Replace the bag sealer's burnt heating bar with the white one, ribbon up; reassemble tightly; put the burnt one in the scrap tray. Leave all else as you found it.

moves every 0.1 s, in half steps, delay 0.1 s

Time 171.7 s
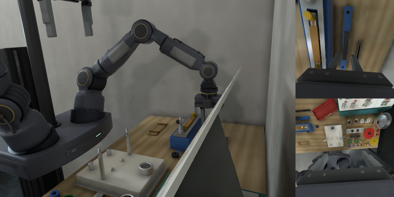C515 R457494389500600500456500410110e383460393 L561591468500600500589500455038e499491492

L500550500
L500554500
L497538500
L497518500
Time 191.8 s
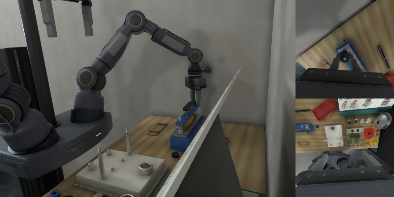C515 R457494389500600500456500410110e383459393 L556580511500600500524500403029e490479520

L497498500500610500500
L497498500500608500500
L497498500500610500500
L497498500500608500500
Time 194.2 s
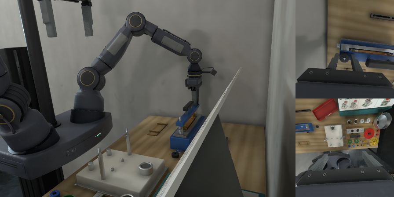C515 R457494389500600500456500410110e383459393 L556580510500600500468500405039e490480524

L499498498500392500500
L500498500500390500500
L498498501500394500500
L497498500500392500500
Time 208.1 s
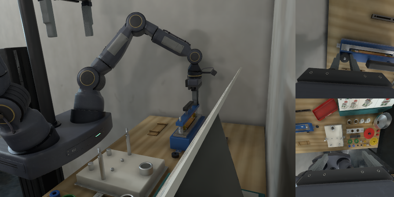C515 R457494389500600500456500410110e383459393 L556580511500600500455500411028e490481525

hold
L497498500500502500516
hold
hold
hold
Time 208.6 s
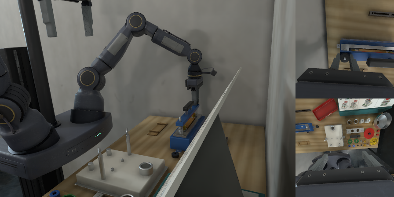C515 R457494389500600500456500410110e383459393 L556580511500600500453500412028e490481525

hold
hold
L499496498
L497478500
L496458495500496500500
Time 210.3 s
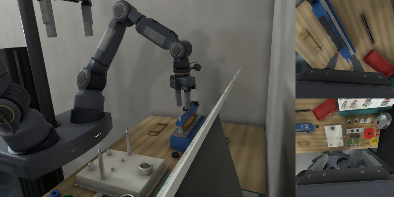C515 R457494389500600500456500410110e383460393 L532571462500600500558500418044e479470500

L459554420500446500500
L462564430499452498500
L470578442499462498500
L479584461500472500500
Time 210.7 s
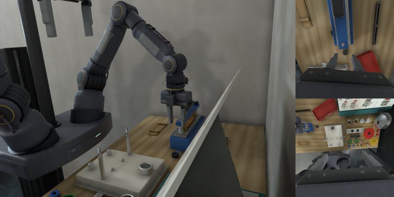C515 R457494389500600500456500410110e383460393 L524582446500600500582500443044e480473488

L487572477498482501500
L495552491
L497526500
hold
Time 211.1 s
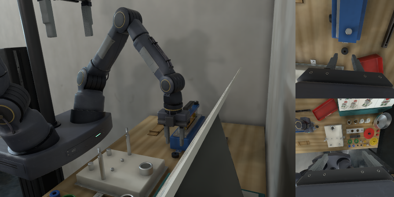C515 R457494389500600500456500410110e383460393 L521598440500600500589501455044e484481477

L498498501
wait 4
L500498503
hold
hold
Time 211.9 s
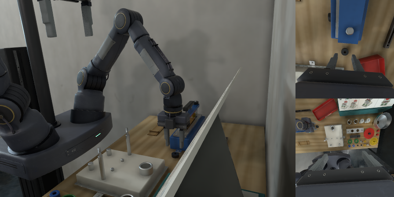C515 R457494389500600500456500410110e383460393 L521599440500600500589500455044e484481478

hold
L500526503
L500552503
L500554503
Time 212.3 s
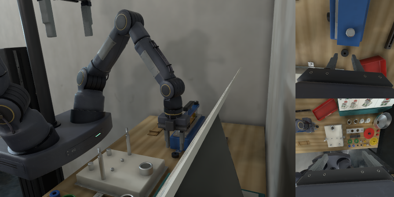C515 R457494389500600500456500410110e383459393 L521603441500600500589500455044e485482477

L498540501
L498520501
L498506501
hold
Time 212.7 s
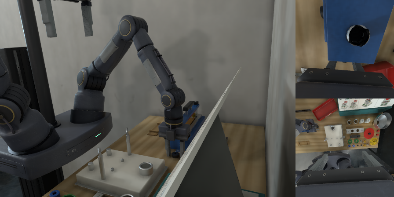C515 R457494389500600500456500410110e383460393 L521610441500600500589500455044e488488473

hold
hold
L498498501500500500477
hold
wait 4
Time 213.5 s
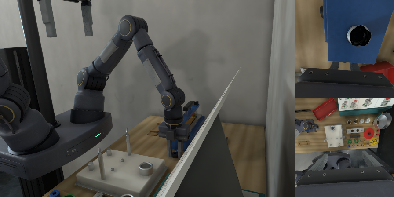C515 R457494389500600500456500410110e383460393 L521610441500600500589500455029e488488473

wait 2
L498490501500500500490
L498476501
L500452503500496500500
L502422506500490500500e474456531
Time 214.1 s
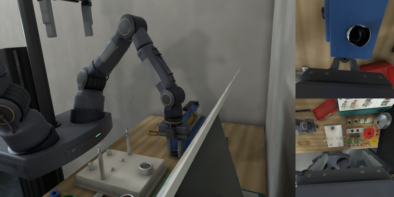C515 R457494389500600500456500410110e383460393 L521608441500600500589500455028e487486474

L504398512500476500500e463446540
L506394521500456500500e456448538
L512400531502436499500e455454533
L517412540502416499500
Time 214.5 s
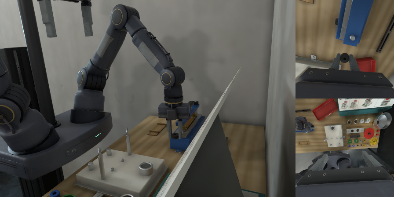C515 R457494389500600500456500410110e383460393 L523585444500600500598500479028e477473484

L520428548500400500500
L521448549500396500500
L519470543500406500500
L515494534500424500500
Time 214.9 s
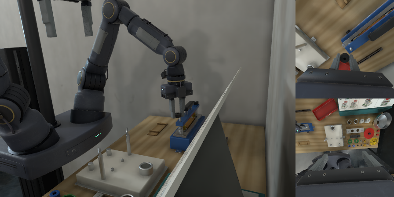C515 R457494389500600500456500410110e383460393 L527572454500600500587500550028e471468486

L510508525500450500500
L503514513500478500500
L498514504
hold
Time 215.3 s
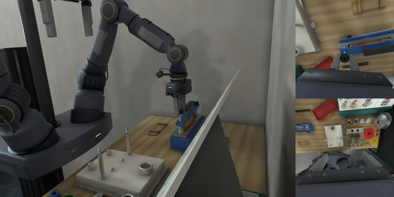C515 R457494389500600500456500410110e383460393 L529573458500600500567500574028e471469485

hold
hold
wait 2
L498502501
L498508501
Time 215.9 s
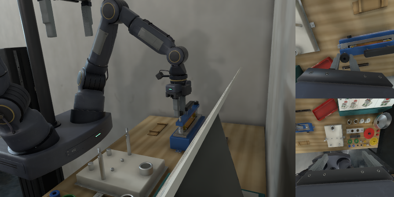C515 R457494389500600500456500410110e383460393 L529574458500600500567500574028e471469485

L498516501e503508482
L498520501e503510478
L498520501
L497518500
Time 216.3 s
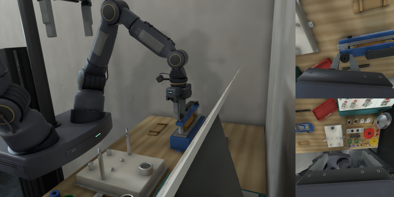C515 R457494389500600500456500410110e383460393 L529578458500600500567500574028e472471482

L498510501
hold
hold
hold
L498504501500546500500
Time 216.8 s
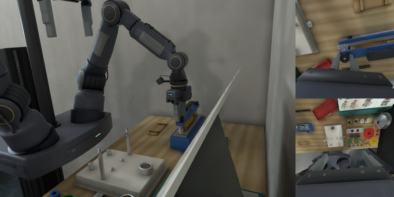C515 R457494389500600500456500410110e383460393 L529579458500600500567500574028e473471481

L498504501500592500500
L498504501500610500500
L498504501500610500500
L497504500500612500500
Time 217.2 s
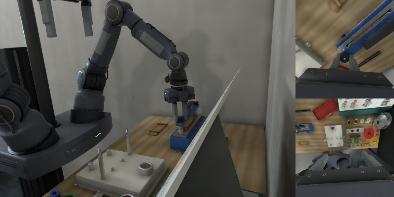C515 R457494389500600500456500410110e383460393 L529579458500600500600500510028e476471488

L496504501500612500500
L496504501500612500500
L496504501500610500500
L496504501500610500500
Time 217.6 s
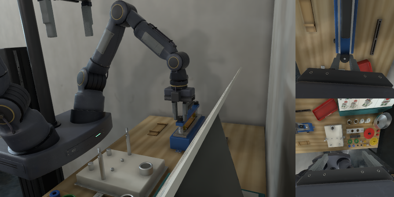C515 R457494389500600500456500410110e383460393 L529579458500600500581500441028e479472493

L496504501500610500500
L496504501500612500500
L496504501500614500500
L496504501500612500500
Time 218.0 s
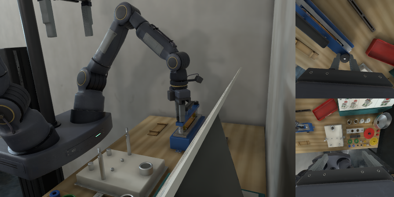C515 R457494389500600500456500410110e383460393 L530579458500600500512500401028e482473499

L494504502500610500500
L494504502500610500500
L495504504500610500500
L495504504500612500500e522516528
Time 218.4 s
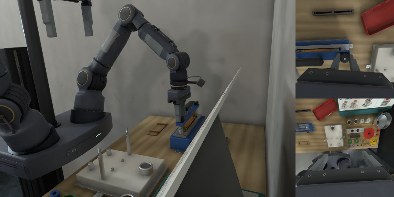C515 R457494389500600500456500410110e383460393 L530579458500600500435500424028e485475504

L495504504500610500500
L495504504500612500500
L495504504500612500500
L495504504500610500500
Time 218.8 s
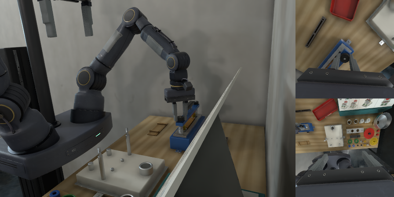C515 R457494389500600500456500410110e383459393 L529579458500600500400500496028e489478510

L497504502500610500500
L497504502500612500500
L498504504500604500511
L498504504500564500500
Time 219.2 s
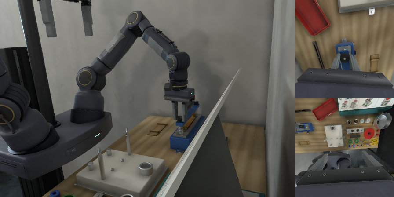C515 R457494389500600500456500410110e383459393 L529579458500600500434500575028e493481515

L498504504500526500500
hold
hold
hold
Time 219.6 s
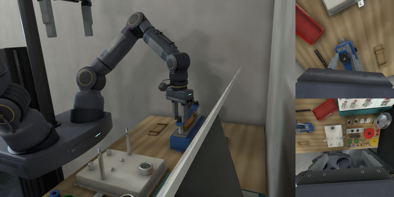C515 R457494389500600500456500410110e383459393 L529580458500600500443500582039e493482516

L497498500500492500500
L497498500500454500500
L499498498500414500500
L498498501502394499500
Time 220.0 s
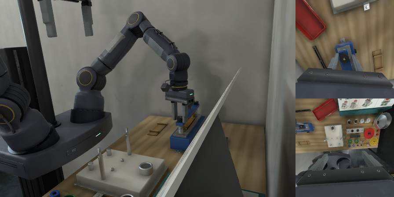C515 R457494389500600500456500410110e383459393 L529580458499600500426500567039e493482515

L498498501502390499500
L498498501500392500500
L498498501500390500500e490490485
L499498498500390500500
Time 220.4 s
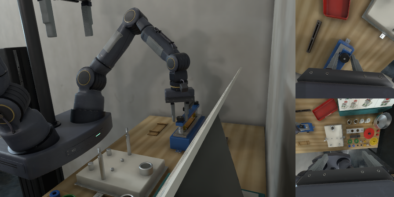C515 R457494389500600500456500410110e383459393 L529580458500600500400500491039e490478510

L497498500500392500500
L498498501500390500500
L498498501500392500500
L500498500500390500500
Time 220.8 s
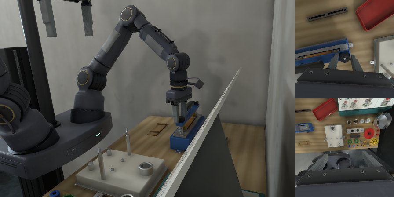C515 R457494389500600500456500410110e383459393 L529580458500600500447500415039e486475505

L498498501500390500500
L498498501500392500500
L497498500500392500500
L497498500502390499500
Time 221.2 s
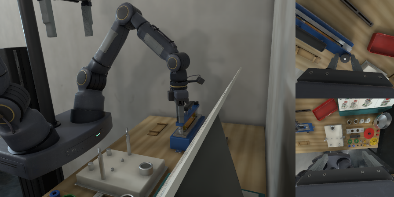C515 R457494389500600500456500410110e383459393 L529580458500600500516500401039e484473500

L498498501502390499500
L498498501500390500500
L498498501500390500500
L498498501500392500500
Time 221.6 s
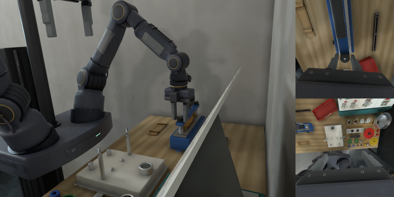C515 R457494389500600500456500410110e383459393 L529580458500600500584500446039e480472494

L500498500499392498500e487498474
L498498501499390498500
L497500500500390500500
L497498500500390500500
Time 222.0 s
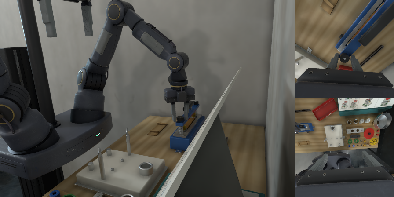C515 R457494389500600500456500410110e383459393 L529580458500600500597500524039e476471488

L498498501500400500483
L498498501500436500500
L498498501500478500500
hold
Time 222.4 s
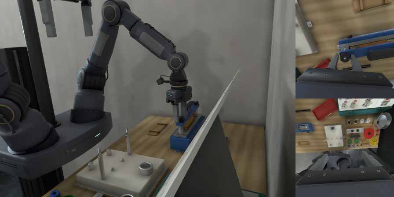C515 R457494389500600500456500410110e383459393 L529579458500600500567500574033e473471481

hold
hold
L498500501500508500500
L498500501500546500490
L498500501500588500500
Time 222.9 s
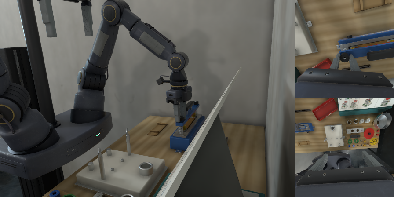C515 R457494389500600500456500410110e383459393 L529579458500600500572500570029e474471482

L498500501500606500500
L498500501500610500500
L498500501500608500500
L498500501500608500500
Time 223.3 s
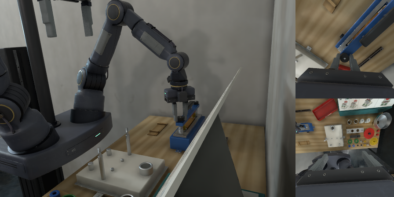C515 R457494389500600500456500410110e383459393 L529579458500600500600500508029e476471488

L498500501500608500500
L498500501500610500500e521508537
L498500501500612500500
L498500501500608500500
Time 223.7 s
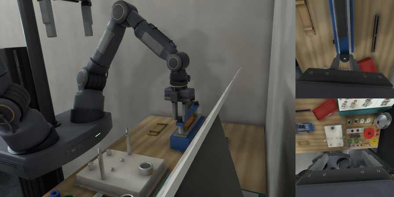C515 R457494389500600500456500410110e383459393 L529580458500600500568500426029e481472497

L498500501500610500500
L498500501500608500500
L498500501500610500500
L500500500500610500500
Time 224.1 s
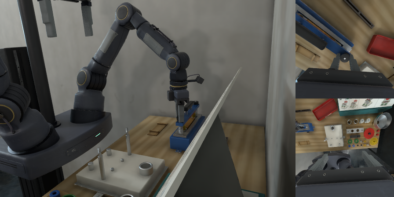C515 R457494389500600500456500410110e383459393 L529580458500600500491500400029e484474502

L500500500500608500500
L500500500500608500500
L500500500500612500500
L500500500500610500500
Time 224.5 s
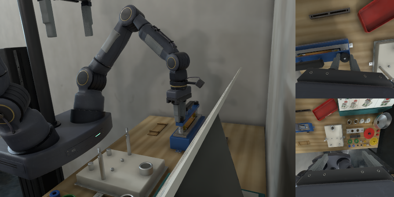C515 R457494389500600500456500410110e383459393 L529580458500600500421500439029e488476507

L499500498500608500500
L497500500500610500500
L497500500500608500500
L497500500500610500500
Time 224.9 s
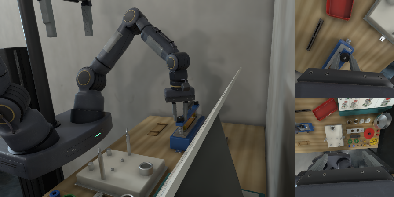C515 R457494389500600500456500410110e383459393 L529580458500600500400500505029e490478511

L497500500500610500500
L497500500500604500510
L497500500500564500500e514516514
hold
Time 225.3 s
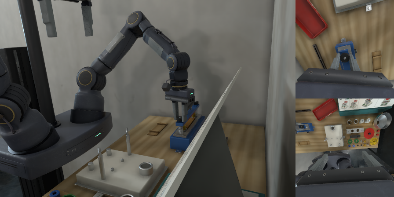C515 R457494389500600500456500410110e383459393 L529580458500600500440500580029e493482516

hold
hold
hold
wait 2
L498498501500454500500
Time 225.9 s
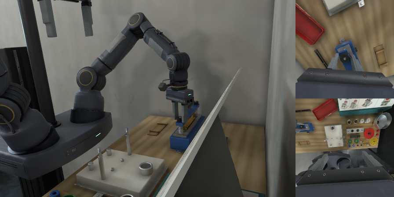C515 R457494389500600500456500410110e383459393 L529580458500600500443500582039e494483516

L498498501500410500500
L497498500500390500500
L498498501500390500500
L500498500500390500500
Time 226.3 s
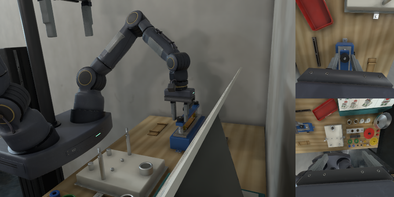C515 R457494389500600500456500410110e383459393 L529580458500600500409500541039e492480513

L498498501500390500500
L498500501500392500500
L498500501500392500500
L497498500500392500500
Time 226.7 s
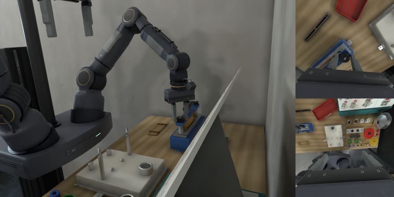C515 R457494389500600500456500410110e383459393 L529580458500600500408500461039e488477508

L497498500500392500500
L498498501500388500500
L498498501500390500500
L498498501500390500500
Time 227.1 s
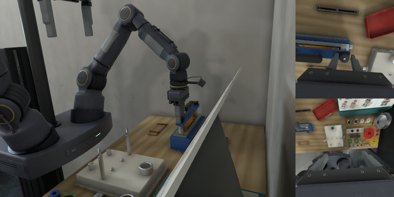C515 R457494389500600500456500410110e383459393 L529580458500600500476500403039e484474502

L498500501500392500500
L498500501500390500500e489496476
L498498501500392500500
L498498501500392500500
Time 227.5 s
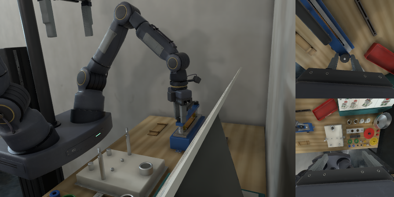C515 R457494389500600500456500410110e383459393 L529580458500600500546500411039e482473497

L497498500500390500500
L497498500500390500500
L498498501500392500500
L498500501500390500500
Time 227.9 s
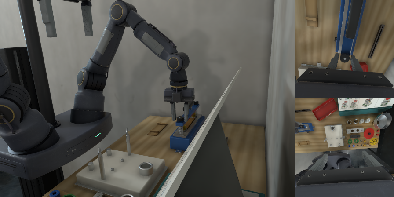C515 R457494389500600500456500410110e383459393 L529580458500600500596500472039e478471491

L498500501500392500500
L498498501500390500500
L498498501500396500483e486502470
L498498501500434500500
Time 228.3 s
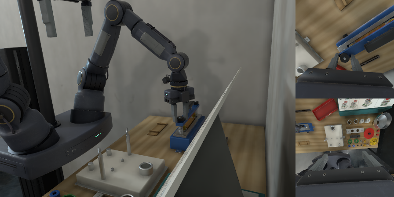C515 R457494389500600500456500410110e383459393 L529580458500600500580500560039e474471482

L498498501500478500500
L498500501
hold
hold
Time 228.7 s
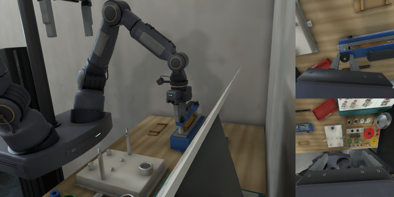C515 R457494389500600500456500410110e383459393 L529580458500600500567500574028e473471481

L498500501500508500500
L498500501500546500490
L498500501502588499500
L498500501502606499500
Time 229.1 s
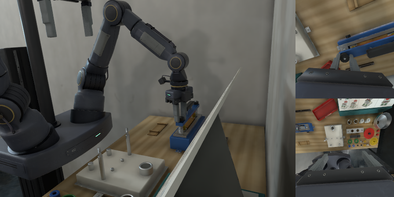C515 R457494389500600500456500410110e383459393 L529580458500600500582500557028e474471483

L498500501500610500500
L498500501500608500500
L498500501500608500500
L498500501500608500500
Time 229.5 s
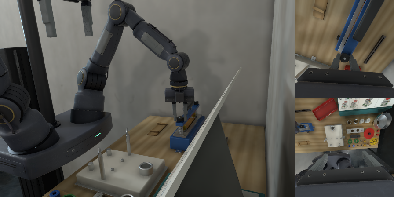C515 R457494389500600500456500410110e383459393 L529580458500600501595500469028e478472491

L498500501500610500500
L498500501498610501500
L498500501498612501500
L498500501500610500500
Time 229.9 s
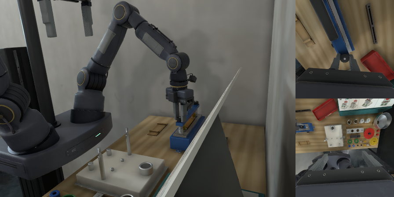C515 R457494389500600500456500410110e383459393 L529580458500600500551500414028e481472496

L498500501500610500500
L498500501500610500500e521512532
L498500501500608500500
L498500501500610500500
